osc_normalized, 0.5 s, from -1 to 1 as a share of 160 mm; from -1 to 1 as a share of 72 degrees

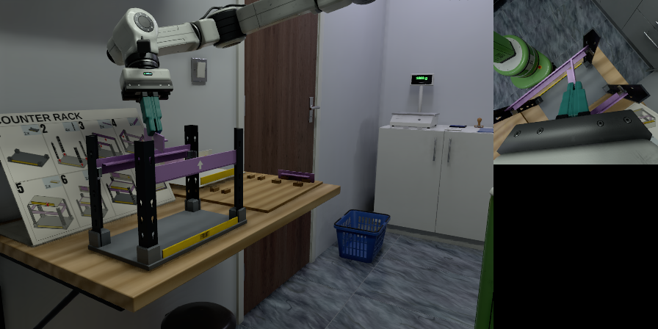R 496 490 243, -45 13 -88, 29 96 -1, 2. Base. Camera -191 927 318, 69 -70 -18, -71 -70 0

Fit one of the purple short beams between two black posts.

[-0.087, 0.358, -0.089, 0.001, 0.027, 0.333, 0.99, 0.000, 0.000, 0.000]
